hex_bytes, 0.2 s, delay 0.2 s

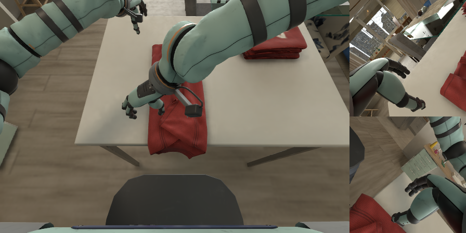R -70 359 172, 0 100 1, -100 0 -9, 53, tips 13 7 104, 18 72 105, 3 72 106. L -118 367 531, 8 97 21, -24 22 -94, 62, tips 13 -2 105, 18 -77 106, 4 -76 105. Base. Head 0 54. Camera 498, 0 91 41, 100 0 0

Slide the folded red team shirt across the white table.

80080080080080080059C8008008008008008008008008008068388257AD7EC8153C7800800800800800800800800800800800800800800
